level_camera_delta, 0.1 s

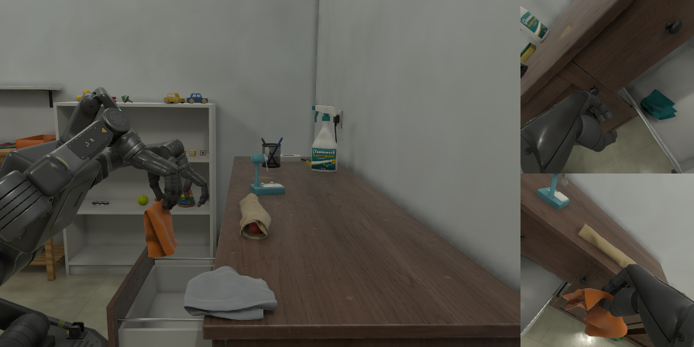R -223 262 998, 11 99 -1, 99 -11 3, 0, tips 15 37 126, 24 50 126, 4 53 126, -12 47 122, -28 49 109. L -251 415 1584, -10 99 -1, -99 -10 -3, 22, tips 15 -28 124, 21 -66 125, 4 -66 125, -12 -66 122, -28 -67 110. Base. Camera 1108, 0 18 98, 100 -1 0

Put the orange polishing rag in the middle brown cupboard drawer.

R492517530500500504500t502525490i496487495m501492496r500499500l500500500 L500500500t500500500i500499500m500500500r500500500l500500500 B500500500
